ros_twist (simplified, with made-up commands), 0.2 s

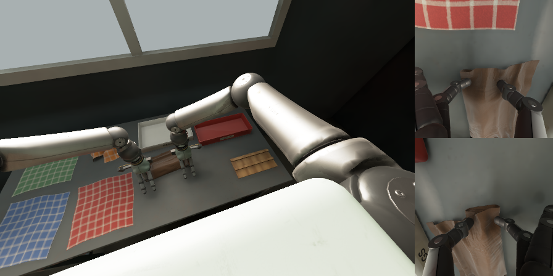R 501 -18 840, 1 0 -100, -100 0 -1, 37, tips 0 -28 145, 23 103 129, 0 27 146, -23 99 132. L 493 187 839, 1 -1 -100, 100 0 1, 47, tips 0 33 145, 23 -103 129, 0 -32 146, -23 -103 129. Base. Head -18 54. Camera 126 -22 1546, 56 -18 -81, -31 -95 0

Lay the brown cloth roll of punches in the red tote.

right_twist: {linear: {x: -0.002, y: -0.002, z: -0.018}, angular: {x: 0.00, y: 0.00, z: 0.00}}
right_gripper: {position: 0.037}
right_thumb: {thumb_x: 0.000, thumb_y: 0.000, thumb_z: 0.000}
right_index: {index_x: 0.000, index_y: 0.000, index_z: 0.000}
right_middle: {middle_x: 0.000, middle_y: 0.000, middle_z: 0.000}
right_ring: {ring_x: 0.000, ring_y: -0.006, ring_z: 0.007}
left_twist: {linear: {x: -0.003, y: 0.000, z: -0.012}, angular: {x: 0.00, y: 0.00, z: 0.00}}
left_gripper: {position: 0.048}
left_thumb: {thumb_x: 0.000, thumb_y: 0.000, thumb_z: 0.000}
left_index: {index_x: 0.000, index_y: 0.000, index_z: 0.000}
left_middle: {middle_x: 0.000, middle_y: 0.000, middle_z: 0.000}
left_ring: {ring_x: 0.000, ring_y: 0.000, ring_z: 0.000}
cmd_vel: {linear: {x: 0.000, y: 0.000}, angular: {z: 0.00}}
head: {pan: 0.00, tilt: 0.00}
